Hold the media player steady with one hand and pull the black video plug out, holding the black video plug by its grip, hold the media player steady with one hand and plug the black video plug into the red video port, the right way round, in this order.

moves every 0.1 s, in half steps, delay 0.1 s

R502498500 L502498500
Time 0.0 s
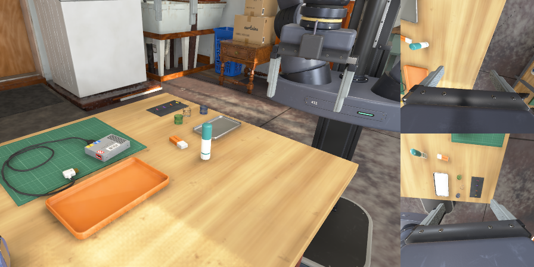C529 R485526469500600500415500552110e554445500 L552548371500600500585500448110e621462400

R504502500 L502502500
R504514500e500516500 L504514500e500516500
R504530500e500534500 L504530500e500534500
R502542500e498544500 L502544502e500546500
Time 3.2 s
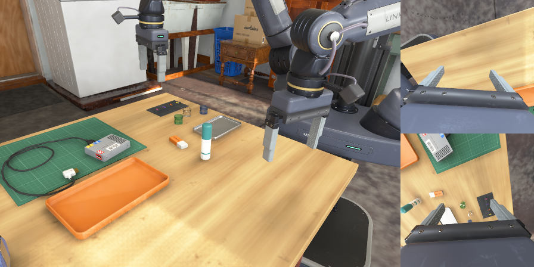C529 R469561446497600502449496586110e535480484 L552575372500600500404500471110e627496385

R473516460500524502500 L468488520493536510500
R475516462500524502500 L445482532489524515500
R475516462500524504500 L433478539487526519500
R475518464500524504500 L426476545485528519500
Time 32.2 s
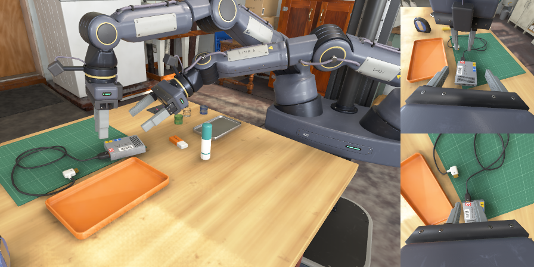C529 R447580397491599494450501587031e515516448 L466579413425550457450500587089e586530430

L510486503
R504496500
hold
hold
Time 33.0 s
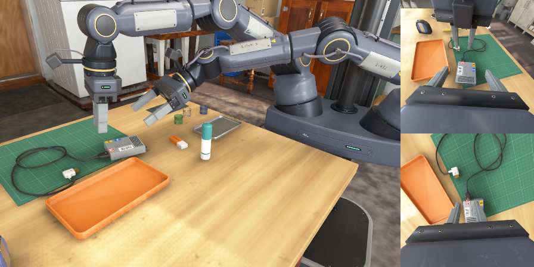C529 R447579397491599494450501587031e515516448 L466577413425550457450500587089e586528430

hold
hold
hold
hold
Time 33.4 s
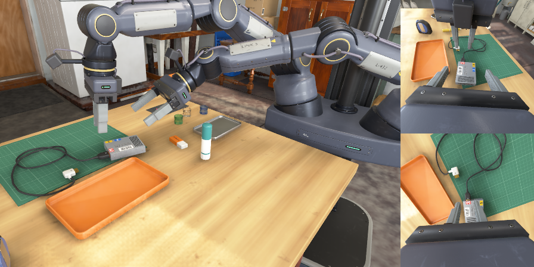C529 R447579397491599494450501587031e515516448 L466577413425550457450500587089e586528430

done
